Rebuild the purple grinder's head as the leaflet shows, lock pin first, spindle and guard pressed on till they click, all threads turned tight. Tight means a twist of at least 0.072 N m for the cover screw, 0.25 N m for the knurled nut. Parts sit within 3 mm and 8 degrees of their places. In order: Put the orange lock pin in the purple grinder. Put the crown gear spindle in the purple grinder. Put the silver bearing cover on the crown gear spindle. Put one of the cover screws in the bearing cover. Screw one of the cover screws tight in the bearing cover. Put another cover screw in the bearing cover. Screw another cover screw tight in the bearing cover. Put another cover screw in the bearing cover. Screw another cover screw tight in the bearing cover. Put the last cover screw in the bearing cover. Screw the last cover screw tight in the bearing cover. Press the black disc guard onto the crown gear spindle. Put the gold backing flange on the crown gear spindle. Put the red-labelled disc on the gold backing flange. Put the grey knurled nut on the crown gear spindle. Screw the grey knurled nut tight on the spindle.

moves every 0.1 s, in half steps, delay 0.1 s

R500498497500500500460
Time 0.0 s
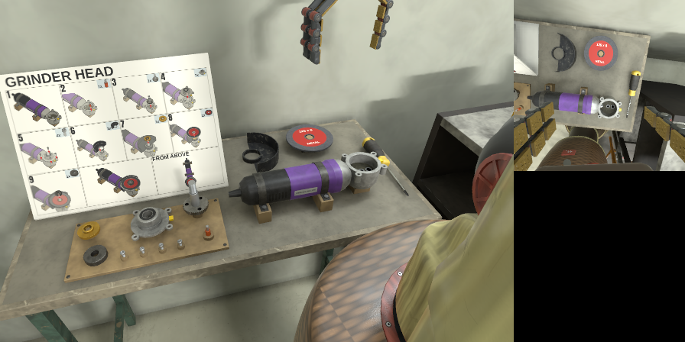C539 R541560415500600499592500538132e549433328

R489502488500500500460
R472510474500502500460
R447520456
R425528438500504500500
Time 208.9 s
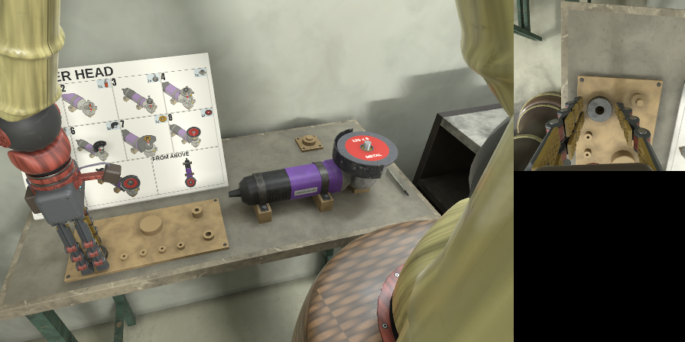C539 R422625351500600500467500594052e479470324

hold
R501496499500500500460
R501496499500500500460
hold
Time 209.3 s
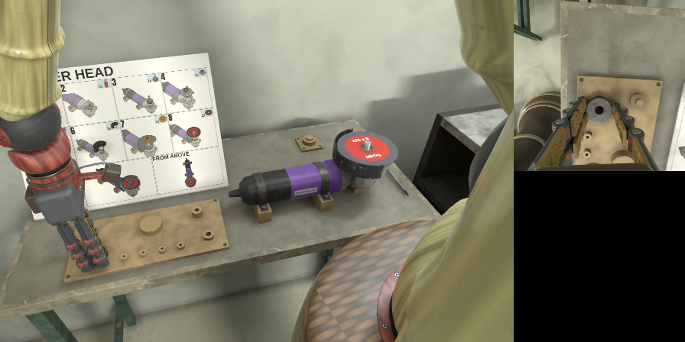C539 R422625351500600500467500594041e479470324

hold
hold
hold
hold
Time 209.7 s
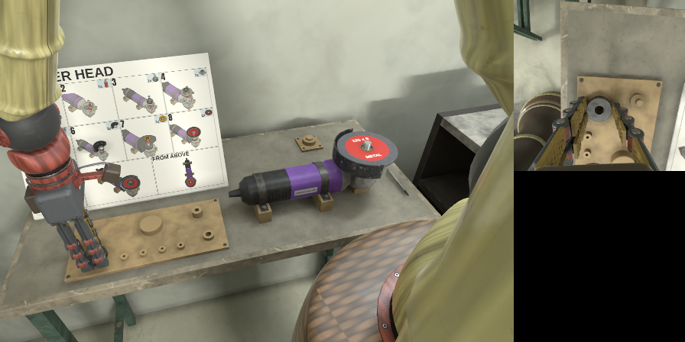C539 R422625351500600500467500594040e479470324

hold
hold
hold
R503496497
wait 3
R504472499
R506446500
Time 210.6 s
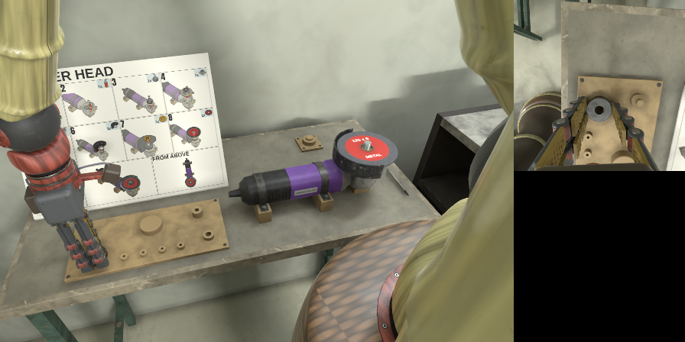C539 R422625351500600500467500594040e479470324

R512412505
R528398507
R556400520
R588422531
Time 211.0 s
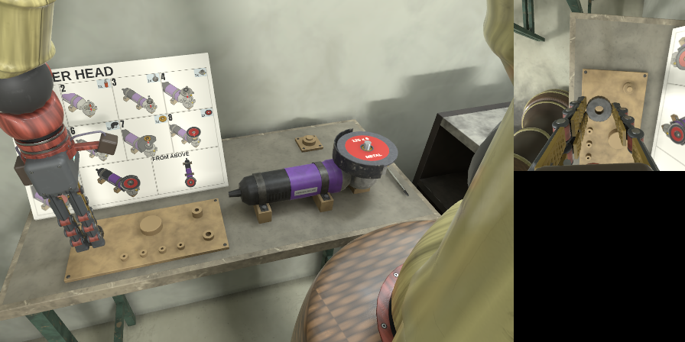C539 R425608352500600500467500594040e487461322

R614452540
R624474545
R629488545
R628490546
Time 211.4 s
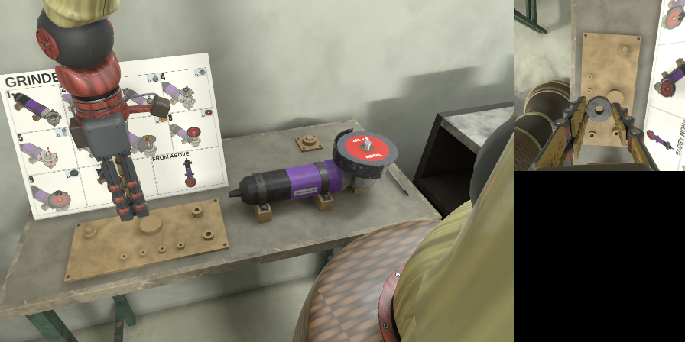C539 R448599359499600500467500594040e502450322

R631490546501500499500
R631488546
R631488546
R631488546
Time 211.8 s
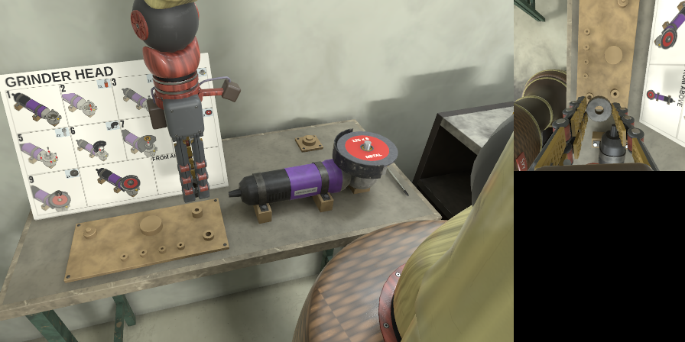C539 R473598369499600500467500594040e517445324

R631490546
R631488546
R631488546
R631488546
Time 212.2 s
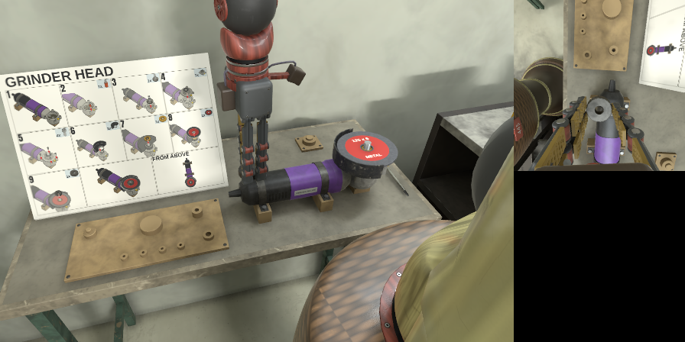C539 R498596377498600499467500594040e530441326

R631488546
R631488546
R631490546
R628490546
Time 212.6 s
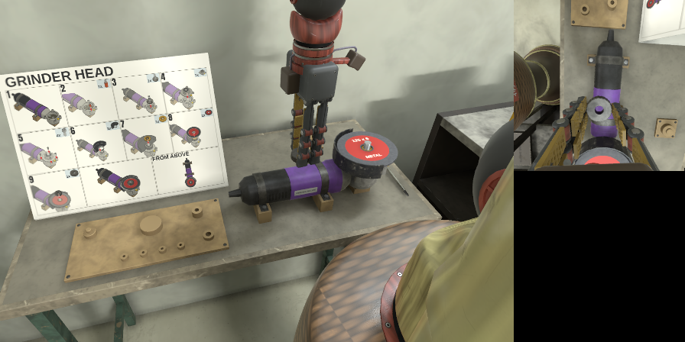C539 R524594386498600499467500594040e541440327

R621490545502500496500
R611490540
R589494530
R564496523
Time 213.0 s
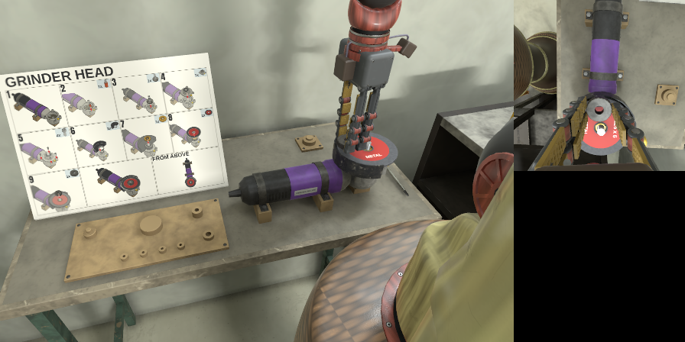C539 R547593394499600500467500594040e550440330

R535498512
hold
R501496499
R499496499
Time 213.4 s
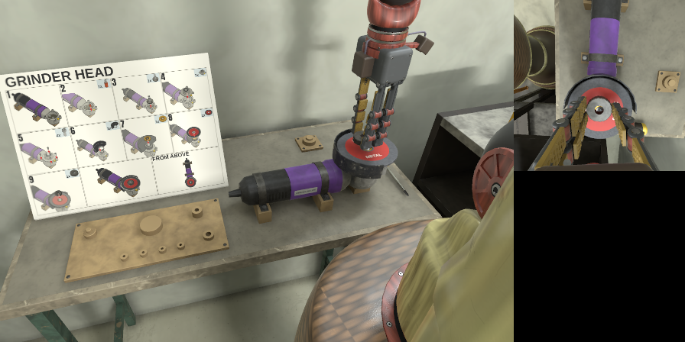C539 R553593397500600500467500594040e553440332

hold
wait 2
R499498499
hold
hold
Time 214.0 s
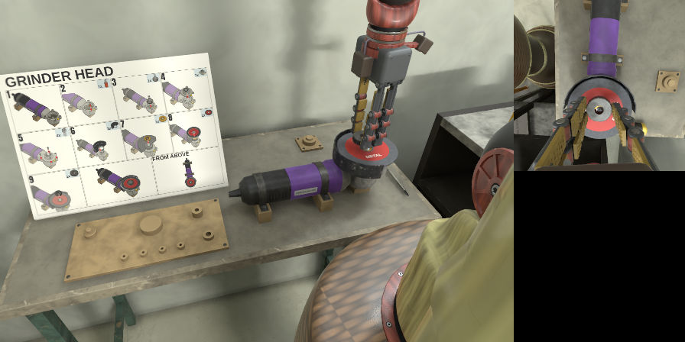C539 R553593397500600500467500594040e553440332

hold
R510496502
R521498505
R522502507
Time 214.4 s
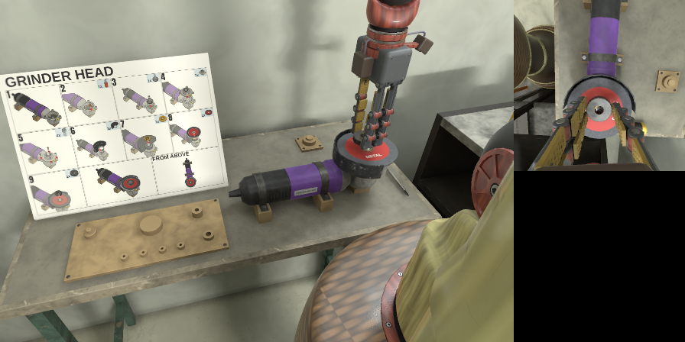C539 R554593397500600500467500594040e553441333

R517504504
R508502500
hold
hold
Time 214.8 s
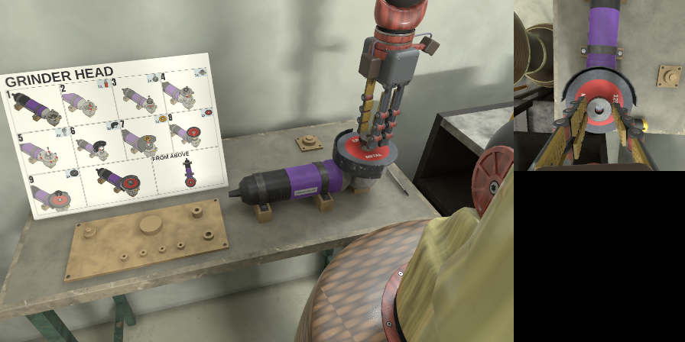C539 R557594398500600500467500594040e554441334

hold
hold
R500500500
R500502500
R499506499
